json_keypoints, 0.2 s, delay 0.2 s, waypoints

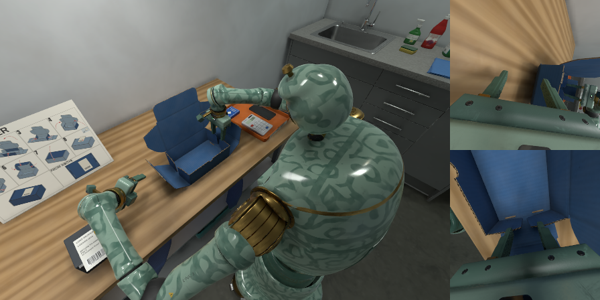R 529 -58 888, 1 0 -100, 100 -2 1, 50. L 556 347 881, 43 -64 -64, -1 -71 70, 70. Base. Camera 30 428 1551, 46 -49 -74, -72 -69 1
{"right": {"points": [526.9, -58.2, 1007.9, 493.7, -57.0, 887.4, 563.5, -58.6, 888.4]}, "left": {"points": [504.5, 422.9, 958.0, 555.3, 314.6, 912.2, 556.2, 378.7, 849.4]}, "base": [0.0, 0.0, 0.000]}

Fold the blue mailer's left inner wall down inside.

{"right": {"points": [528.1, -58.5, 998.1, 493.5, -57.5, 877.9, 564.2, -59.1, 878.3]}, "left": {"points": [506.7, 377.9, 957.1, 557.4, 269.6, 911.2, 558.2, 333.7, 848.5]}, "base": [0.2, -0.2, 0.000]}
